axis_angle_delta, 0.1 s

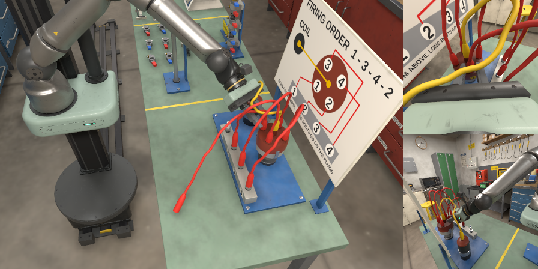R 390 652 153, 75 42 -51, 50 -87 2, 24. Base. Camera 978 342 832, -64 14 -76, 21 98 1

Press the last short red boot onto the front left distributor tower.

position: -0.5 -0.4 0.3; rotation: -0.40 -0.44 0.80 0.9
base: 0.0 0.0 0.0
